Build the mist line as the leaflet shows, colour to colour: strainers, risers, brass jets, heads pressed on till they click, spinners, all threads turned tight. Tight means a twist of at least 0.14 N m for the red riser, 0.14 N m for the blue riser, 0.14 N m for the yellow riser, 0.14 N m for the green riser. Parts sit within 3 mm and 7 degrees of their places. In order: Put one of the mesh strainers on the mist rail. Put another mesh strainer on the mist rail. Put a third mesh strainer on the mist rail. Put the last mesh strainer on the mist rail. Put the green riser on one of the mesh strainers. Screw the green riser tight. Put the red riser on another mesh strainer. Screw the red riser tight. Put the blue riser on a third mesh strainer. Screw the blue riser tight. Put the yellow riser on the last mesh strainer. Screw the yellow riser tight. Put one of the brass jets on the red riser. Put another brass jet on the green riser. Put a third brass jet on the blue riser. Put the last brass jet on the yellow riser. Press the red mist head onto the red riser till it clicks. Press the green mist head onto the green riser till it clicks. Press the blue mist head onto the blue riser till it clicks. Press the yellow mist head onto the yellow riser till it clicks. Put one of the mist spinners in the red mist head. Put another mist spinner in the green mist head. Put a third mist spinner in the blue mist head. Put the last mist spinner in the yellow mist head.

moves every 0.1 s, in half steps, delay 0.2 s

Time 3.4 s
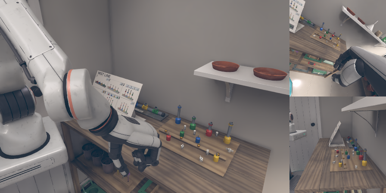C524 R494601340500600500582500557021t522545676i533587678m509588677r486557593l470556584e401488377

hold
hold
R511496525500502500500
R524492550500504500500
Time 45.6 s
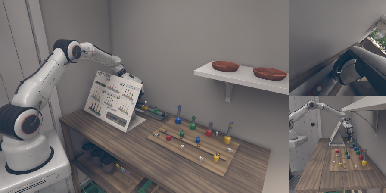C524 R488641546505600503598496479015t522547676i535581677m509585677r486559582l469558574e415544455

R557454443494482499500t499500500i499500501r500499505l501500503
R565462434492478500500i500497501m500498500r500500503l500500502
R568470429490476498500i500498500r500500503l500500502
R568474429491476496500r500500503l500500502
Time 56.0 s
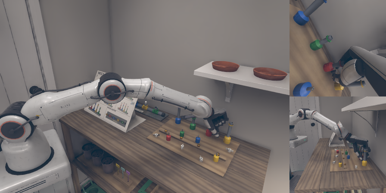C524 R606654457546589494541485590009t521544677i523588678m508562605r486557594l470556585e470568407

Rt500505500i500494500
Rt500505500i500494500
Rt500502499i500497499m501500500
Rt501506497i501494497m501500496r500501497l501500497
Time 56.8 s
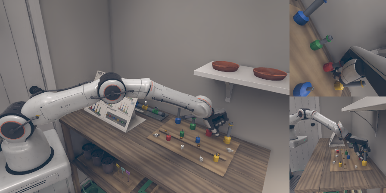C524 R606654457546589494541485590000t521551676i523581678m509562602r486557591l470556582e470567407

R483436454503490505500m500500496r500501496l500500497
R472430439503486505500m500500496r499501496l500500497
R458428436501484504500
R440434444497484503500m500501496r499501497l500501497
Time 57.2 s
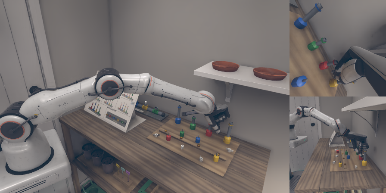C524 R604644452545589497537484591000t521552677i523581678m509562597r486557587l470557578e469561403

R421446459494486501500
R405462484492484500500
R401472514492480498500r500502499l500501499
R406480539496476499500
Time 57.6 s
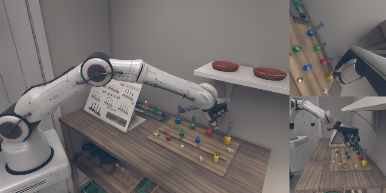C524 R590629441546589501525486596000t521552677i523581678m509563592r486558582l469558574e457539396

R412482557498472500500
R424484568500470500500
R428486577502470500500
R436488580503470503500
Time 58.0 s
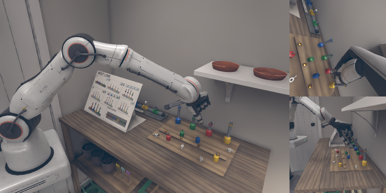C524 R571625450548587507507488599000t521552677i523581678m509563592r486560581l469559574e447529398

R441486586505468503500
R443488586505468503500
R443490586503468503500
R444490588503470503500
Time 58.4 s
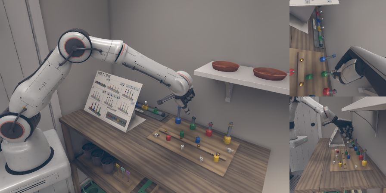C524 R559622466546587518487486598000t521552677i523581678m509563592r486560581l469559574e445528401

R446492589503474503500
R448496591500478502500
R450500592498482502500
R449506594496484501500
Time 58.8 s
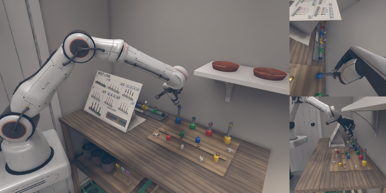C524 R547620486540587529467484593000t521552677i523581678m509563592r486560581l469559574e445530407

R449514587494486501500
R446526579498484502500
R442536571502476502500
R450540551505476505500
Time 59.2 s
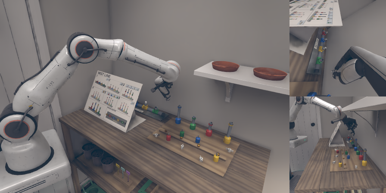C524 R537622506536589530456488589000t521552677i523581678m509563592r486560581l469559574e445533416

R467540530505482505500
R486528509503490503500
R494512501
hold
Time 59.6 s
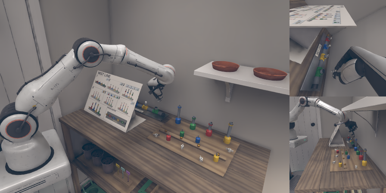C524 R526632519528589536442486580000t521552677i523581678m509563592r486560581l469559574e448540423

R498498498502500500500
hold
hold
hold
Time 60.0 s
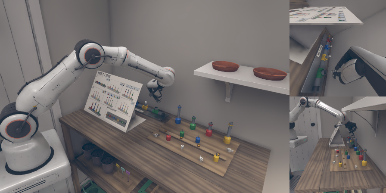C524 R525633519527589537441485579000t521552677i523581678m509563592r486560581l469559574e448540423

hold
hold
hold
R501498496
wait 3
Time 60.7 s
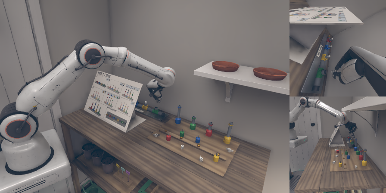C524 R526633519527589537441484579000t521552677i523581678m509563592r486560581l469559574e448540423

R495512497495504497500
R489524494491506496500
R487528495489506496500
R489524496491504496500
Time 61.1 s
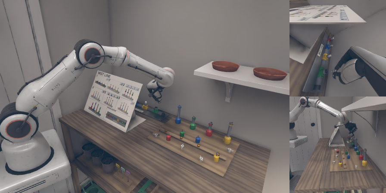C524 R525636518529590533443488581000t521552677i523581678m509563592r486560581l469559574e447539423

R493522496495502497500
R499518496
R498516498
R498516498
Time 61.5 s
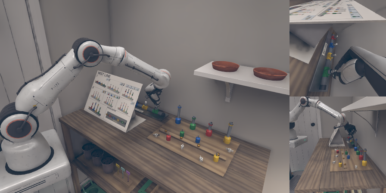C524 R524641517532590529444493583000t521552677i523581678m509563592r486560581l469559574e446538424

R498512498
hold
hold
Rt501503499i500496499
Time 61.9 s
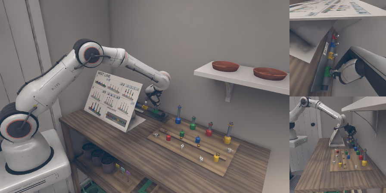C524 R524643517532590529445493583000t520552677i523581678m509563592r486560581l469559574e447539425

R498504498500498500500t501500500i500499500
R498504498500496500500t500499500i500501500
R500502498500496500500t500499500i500502500
R500498498500496500500t500498500i500502500
R498494498t501497500i500503500
R499478496t501494500i499507500m500498504r500498504l500499502
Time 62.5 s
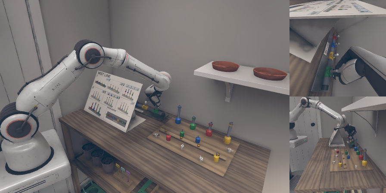C524 R524643517531590530442493581002t520550677i523583679m509563592r486560581l469559574e447540425

R499460496500504500500i499506500m500497506r500496505l500500504
R495450495498510502500m500497506r500498509l501498507
R493452494497516503500m500498505l501499505
R491454494497520503500m500500503r500501505
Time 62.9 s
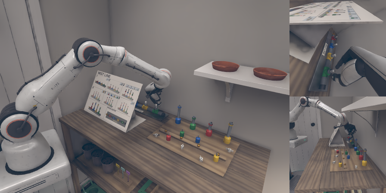C524 R523637517531591528445493583009t521544677i522589679m509560598r486556588l469558578e445537423

R491454492498520502500m500500503r500500503l500500502
R491452492500520502500m500501503l500500502
R493452492499522504500
R493454492497520503500m499501502l501499501
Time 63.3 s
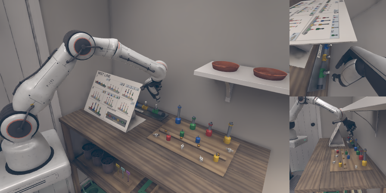C524 R522628515533592522457494590010t521544677i522590679m509559601r486557593l469557582e440531421

R493454492497520503500m499501502l501499501
R493452492498520502500l501499501
R491452492500520502500m500501502l500499501
R491454492499520504500
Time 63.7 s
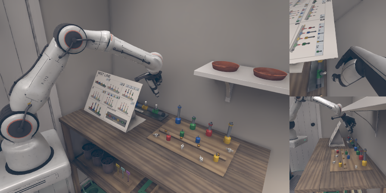C524 R521618514534593516472494596010t521544677i522590679m509561604r486557593l470556584e433525419

R493454492499520504500m500501501
R493454492497520503500
R493454492498520502500
R493458492500518502500
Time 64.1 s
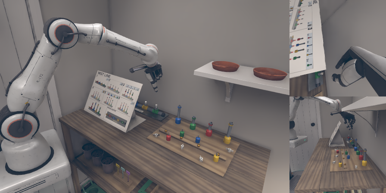C524 R520607512533594509489494599011t521544677i522590679m509562605r486557594l469555584e426519415

R495464493500514502500
R497478495500508502500
hold
hold
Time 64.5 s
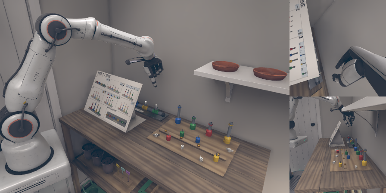C524 R519600511532594505500495600011t521544677i522590679m509562606r486557594l469555584e422517414

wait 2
Rt500498500i499502500m500500501
Rt500486503i500517503m499501513
Rt500465503i501536502m498520548
Rt501456500i505541500m498551565
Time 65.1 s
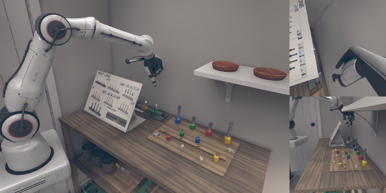C524 R519600511532595505500495600013t521542677i522592679m509562607r486557594l469555584e422517413

Rt501457496i510537496m499579551
Ri509522496m501563520
Rt500488497i506511497m503535502
hold
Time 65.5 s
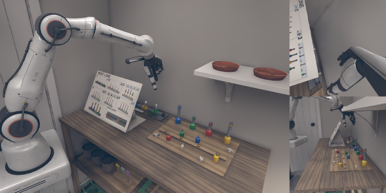C524 R519600511532595505500495600132t522488676i531645678m507638679r486557594l469555584e422517413

hold
Rm500501500
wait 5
R496490489502506498500t500511502i500491501m500495500
R492482480504514499500t500517502i500486501m500489500
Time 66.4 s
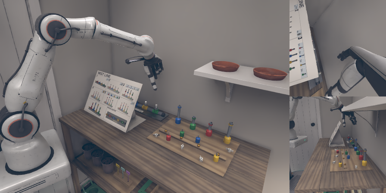C524 R519600511532595505500495600136t522485675i533649677m509649678r486557594l469555584e422517413

R490474471505520497500t500516501i500486501m500488500
R491472467505524497500t500512500i500488500m500488500
R495470468504528499500t499511500i500488500m500488500
R498470471504530501500t499514500i500489500m500488500
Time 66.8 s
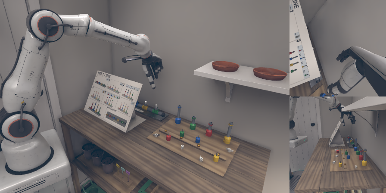C524 R518597506534594504512492599111t522502677i533633678m509637678r486557594l469555584e417514410

R507478479502532500500t500513500i500489500m500488500
R515484487500532502500t500510500i500489500m500488500
R523492497499532506500t500509500i500489500m500488500
R533500501498534508500t500508500i500488500m500488500
